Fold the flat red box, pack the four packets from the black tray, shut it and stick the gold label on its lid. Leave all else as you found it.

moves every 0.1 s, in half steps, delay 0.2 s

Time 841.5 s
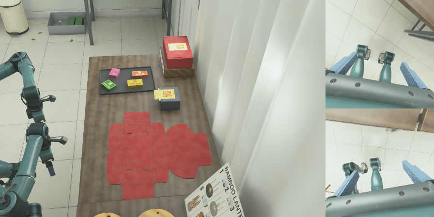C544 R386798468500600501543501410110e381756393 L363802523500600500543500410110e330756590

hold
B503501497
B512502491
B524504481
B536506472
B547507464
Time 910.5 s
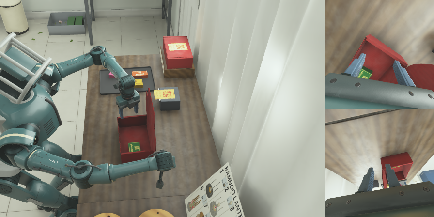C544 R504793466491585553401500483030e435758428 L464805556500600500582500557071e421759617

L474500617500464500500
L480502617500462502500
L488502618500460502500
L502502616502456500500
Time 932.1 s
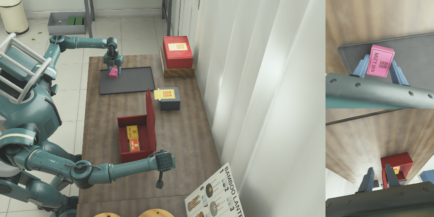C544 R504793466491585552401500483030e435758428 L435828662500600500598500479049e360768651

L512402460500496500500
L521432429500494500500
Re500500502 L528468401500492502500e532490497
L532490385500490502500
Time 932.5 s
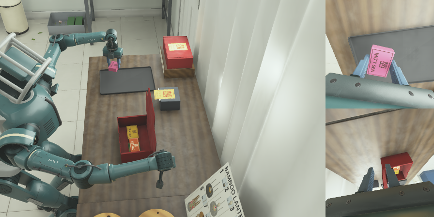C544 R504793466491585552401500483030e435758428 L437809656501600500598499481049e363767651

L534496385500490500500
L532502383500490500500
L534500385500490500500
L534500385498490500500
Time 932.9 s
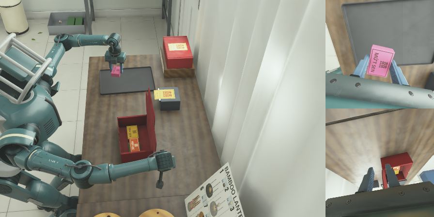C544 R504793466491585552401500483030e435758428 L443807632500600501599500487049e373766649

L532500383498490500500
L532500385500490500500
L534498383500490500500e584490461
L534500385498490500500e578486457
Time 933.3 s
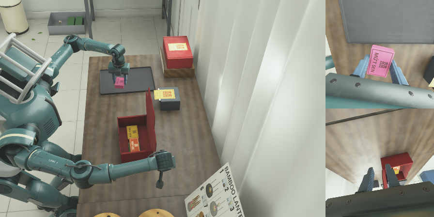C544 R504793466491585552401500483030e435758428 L450807607500600501600500495049e389765644

L532500383498490500500
L532500385500490500500
L534498385500490498500
L534500385500490498500
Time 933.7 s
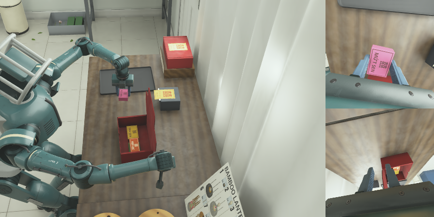C544 R504793466491585552401500483030e435759428 L458807582499600500600501502049e407762633

L532500385500490500500
L532500387500490500500
L530500393498490498500
L528500407498492498500
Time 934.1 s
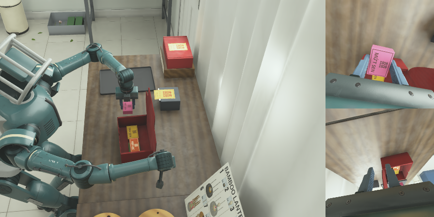C544 R504793466491585552401500483030e435759428 L465807557499600501600500510049e423761615

L521498427500494500500
L512498458500496500500
L505500486
hold
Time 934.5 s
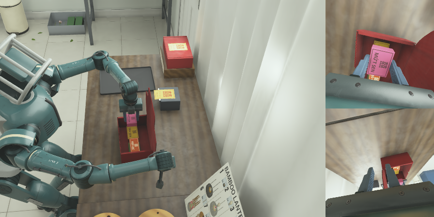C544 R504793466491585552401500483030e435759428 L470807539499600501599500515049e430761601

L500500502
hold
hold
L500526500
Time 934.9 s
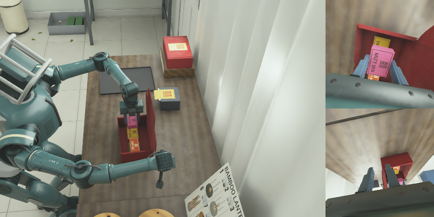C544 R504793466491585552401500483030e435759428 L470807538500600500599500516049e429761601

L500552500
L500564502
L500560500e500522504
L500550500
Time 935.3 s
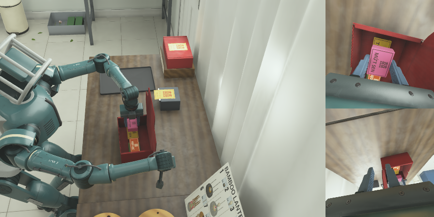C544 R504793466491585552401500483030e435759428 L470816539500600500599500516049e430765602

L500536500500500500514
L500518500
L500504500
hold
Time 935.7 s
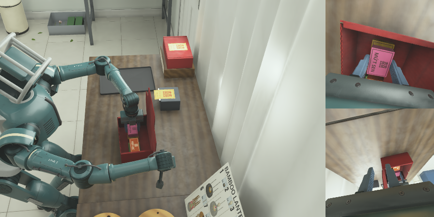C544 R504793466491585552401500483030e435758428 L470824539500600500599500516059e430768602

L500494500
L500462500
L500428504500500500497
L493410522
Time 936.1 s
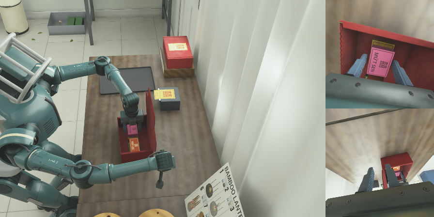C544 R504793466491585552401500483030e435758428 L470821539500600500599500516063e430767602

L486412546500500500497
L479436577
L472468603500500500497
L468486617
